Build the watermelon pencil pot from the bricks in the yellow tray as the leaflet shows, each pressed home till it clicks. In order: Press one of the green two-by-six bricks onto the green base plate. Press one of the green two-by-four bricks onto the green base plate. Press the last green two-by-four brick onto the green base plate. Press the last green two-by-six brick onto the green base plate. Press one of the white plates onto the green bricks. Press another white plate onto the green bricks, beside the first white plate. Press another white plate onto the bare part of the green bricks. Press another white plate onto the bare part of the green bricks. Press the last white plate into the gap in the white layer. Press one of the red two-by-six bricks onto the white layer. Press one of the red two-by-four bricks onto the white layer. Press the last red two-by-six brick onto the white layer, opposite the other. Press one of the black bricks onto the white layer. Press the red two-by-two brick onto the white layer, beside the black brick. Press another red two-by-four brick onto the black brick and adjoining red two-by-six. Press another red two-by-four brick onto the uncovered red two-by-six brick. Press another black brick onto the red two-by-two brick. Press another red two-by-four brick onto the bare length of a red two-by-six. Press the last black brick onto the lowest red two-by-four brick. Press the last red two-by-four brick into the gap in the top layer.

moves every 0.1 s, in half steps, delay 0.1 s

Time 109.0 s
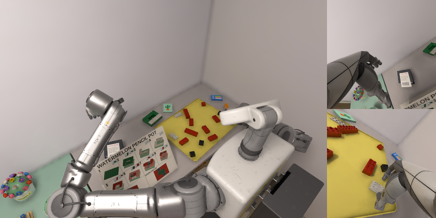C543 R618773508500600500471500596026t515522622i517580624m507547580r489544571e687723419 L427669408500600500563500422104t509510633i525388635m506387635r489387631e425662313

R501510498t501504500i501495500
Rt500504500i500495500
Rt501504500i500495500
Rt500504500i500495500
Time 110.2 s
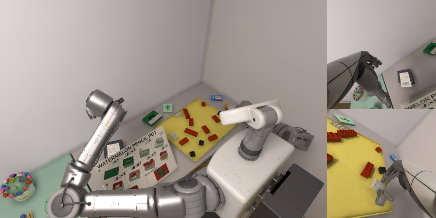C543 R618765508500600500471500596013t516530622i518570624m507547575r489544567e688720421 L427669408500600500563500422104t509510633i525388635m506387635r489387631e425662313

R500448500t501510497i502490496m500500497r500501497e509476517
R500468500t501511497i502489496m500500497r500501497e507484512
R501484498
Rt501511497m500500497r500501498
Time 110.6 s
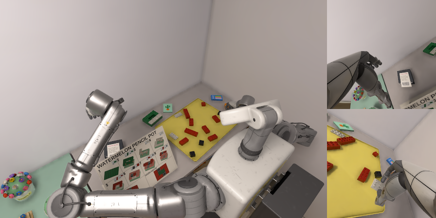C543 R618756508500600500471500596013t516530623i518570624m507547571r489545563e691714424 L427669408500600500563500422104t509510633i525388635m506387635r489387631e425662313

hold
hold
Rt501511496m500501498r500501498 B500500504
B500500515
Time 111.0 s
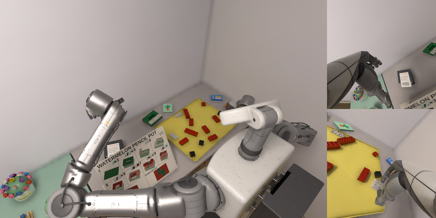C543 R618756508500600500471500596013t516530623i518570624m507547569r489546562e691714424 L427669408500600500563500422104t509510633i525388635m506387635r489387631e425662313

B500500530
B500500544
B500500555
B500500563
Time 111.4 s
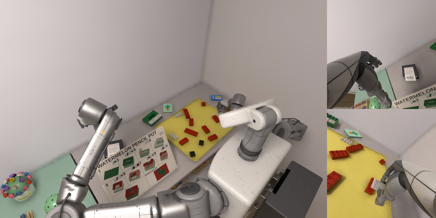C543 R600756511500600500461500592013t516530622i518571624m507548567r489546560e683714433 L421669392500600500571500429104t509510633i525388635m506387635r489387631e427662300

B500500569
B500500570
B500500567
B500500560
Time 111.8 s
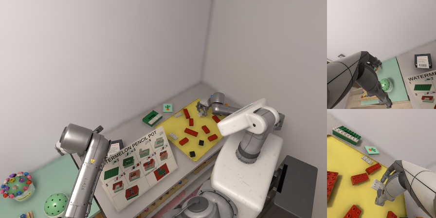C543 R563756511500600500443500582013t516530622i518571624m507548567r489546560e662714452 L413669357500600500584500445104t509510633i525388635m506387635r489387631e438662270

R501498498 B500500549
B500500537
B500500522
hold
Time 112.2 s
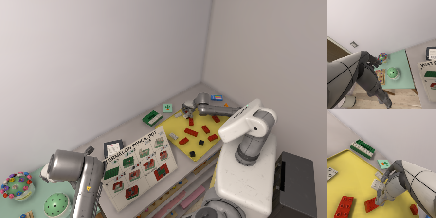C543 R540756507501600500432500574013t516530622i518571624m507548567r489546560e643714463 L412669334500600500590500457104t509510633i525388635m506387635r489387631e450662248

hold
hold
hold
hold
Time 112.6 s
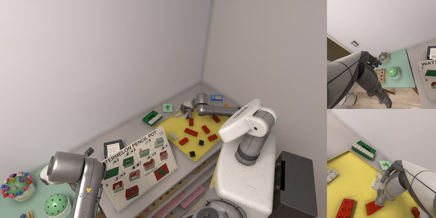C543 R539756507500600500432500573013t516530622i518571624m507548567r489546560e641714464 L412669334500600500591500458104t509510633i525388635m506387635r489387631e451662247

hold
E486499
E459498
E428496
E408495
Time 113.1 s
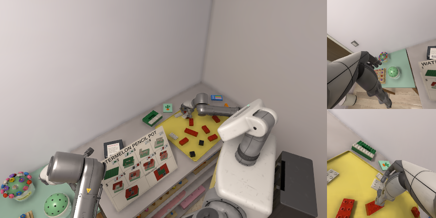C543 R539756507500600500432500573013t516530622i518571624m507548567r489546560e641714464 L412669334500600500591500458104t509510633i525388635m506387635r489387631e451662247

E408495
E430497
hold
hold
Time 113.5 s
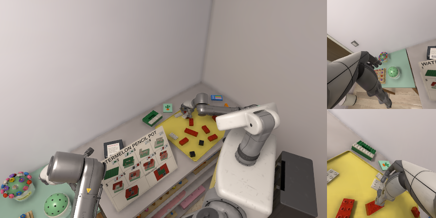C543 R539756507500600500432500573013t516530622i518571624m507548567r489546560e641714464 L412669334500600500591500458104t509510633i525388635m506387635r489387631e451662247

hold
hold
hold
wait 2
R498486499500502500500t502510498i501488495
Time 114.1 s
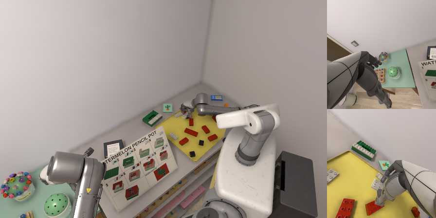C543 R539756507500600500432500573013t516530622i518571624m507548567r489546560e641714464 L412669334500600500591500458104t509510633i525388635m506387635r489387631e451662247

R490474499500506500500
R471476501500516500500
R454484502500526500500
R441494503500534500500
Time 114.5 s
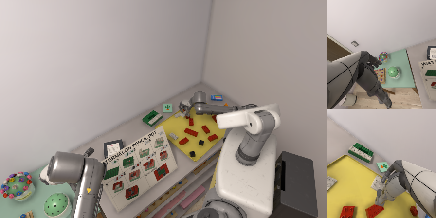C543 R534752508500600500439500579013t516530623i518570624m507548567r489546560e637715466 L412669334500600500591500458104t509510633i525388635m506387635r489387631e451662247

R435504504500538500500
R433508503502538499500
R434506501502536499500
R433506503502536501500
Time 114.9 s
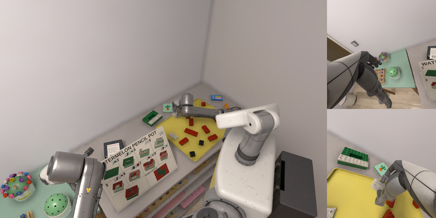C543 R520753509501600500463500593013t516530623i518570624m507548567r489546560e617724470 L412669334500600499591500458104t509510633i525388635m506387635r489387631e451662247

R433508503500538500500
R434508501500538500500t503512496i502489495
R433506503502538501500
R435506504502536501500e394506493
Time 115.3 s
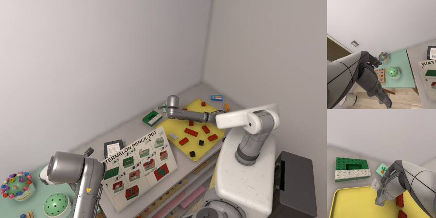C543 R505755510500600500492500600013t516530623i518570624m507548567r489546560e594730470 L412669334500600500591500458104t509510633i525388635m506387635r489387631e451662247

R435506504500536500500e395500491
R435508504500538500500e392498484
R433508503502538501500e392492480
R434506501502536501500
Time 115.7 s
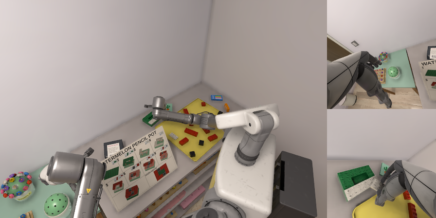C543 R490757511500600499520501598013t516530623i518570624m507548567r489546560e571731467 L412669334500600500591500458104t509510633i525388635m506387635r489387631e451662247

R435506504502536501500
R434508506502538501500
R435508504502538501500
R439516503500534500500
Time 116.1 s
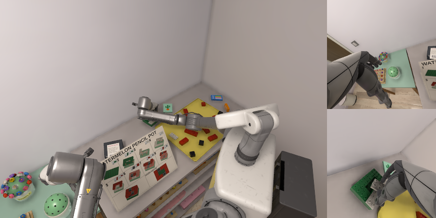C543 R475759512501600500547500588013t516530623i518570624m507548567r489546560e548727462 L412669334500600500591500458104t509510633i525388635m506387635r489387631e451662247

R448524503499530502500
R468526502501520502500
R487524501
R499514502502502501500
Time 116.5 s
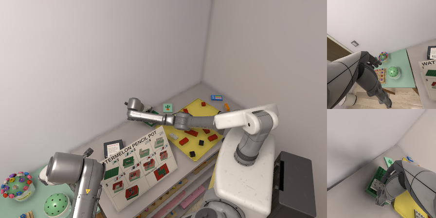C543 R465764513501600500563500577013t516530623i518570624m507548567r489546560e530719455 L411669333500600500591500458104t509510633i525388635m506387635r489387631e451662247

R504504501
hold
hold
hold
R502502499507500506500
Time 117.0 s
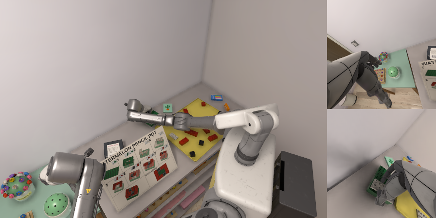C543 R465766513501600500564499577013t516530623i518570624m507548567r489546560e529719454 L412669333500600500591500458104t509510633i525388635m506387635r489387631e451662246

R504506499512500511500
R504508499508500508500
R502508499503500503500
R502508499
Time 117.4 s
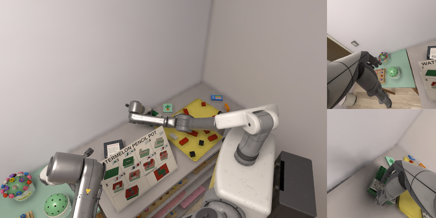C543 R465767513496600506564498577013t516530623i518570624m507548567r489546560e532722454 L412669333500600500591500458104t509510633i525388635m506387635r489387631e451662246

R502508499
R505504497
R505502497
R505502497
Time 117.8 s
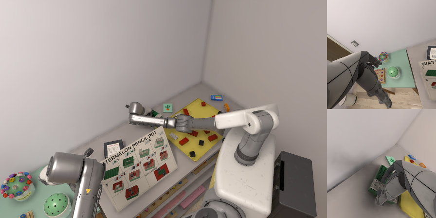C543 R465769513496600506564498577013t516530623i518570624m507548567r489546560e532723454 L412669333500600500591500458104t509510633i525388635m506387635r489387631e451662247

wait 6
R504504499
Rt502509498i501492497
Rt501503499i501497499
R502500499t500499500i500501500
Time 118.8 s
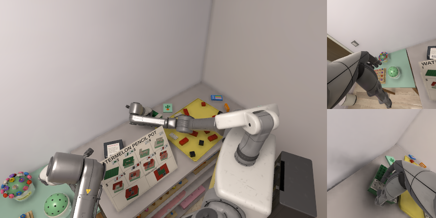C543 R465769513495600506564498577014t516530623i518570624m507548567r489546560e532723454 L412669333500600500591500458104t509510633i525388635m506387635r489387631e451662246

hold
R502496499t500498500
Ri500502500
R504496501t499497500i499504500m500500501r500499501
R504492501t499495500i499506500m500499506r500498505
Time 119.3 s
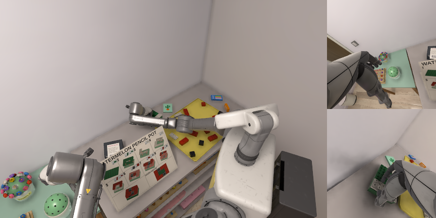C543 R465769512496600506564498577016t516528623i518572624m507548567r489546560e532723454 L412669333500600500591500458104t509510633i525388635m506387635r489387631e451662247

R502488501t500503500i500497500m500499513r500497511
R502486499t501506500
R502486499i501494500m500500506
R507492498493500494500t501506500i501494500
